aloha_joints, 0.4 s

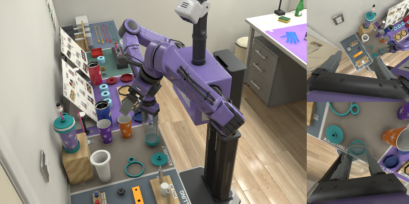R joints 126 16 59 129 91 64 42, 301 -21 964, 0 0 -100, 62 -78 0, 55. L joints 153 59 78 69 62 148 -80, 439 391 1439, 39 -33 -86, -67 -74 -2, 94. Torso joints 786. Base. Camera 547 1139 2019, -18 -77 -62, -96 27 -6
[2.678, 1.035, 1.358, 1.197, 1.075, 2.576, -1.388, 1.00, 2.203, 0.280, 1.024, 2.259, 1.591, 1.115, 0.730, 0.59, 0.786, 0.000, 0.000, 0.000]

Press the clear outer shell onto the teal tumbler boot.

[2.674, 1.033, 1.357, 1.192, 1.076, 2.574, -1.390, 1.00, 2.248, 0.348, 1.061, 2.060, 1.709, 1.299, 0.331, 0.72, 0.786, 0.000, 0.000, 0.000]
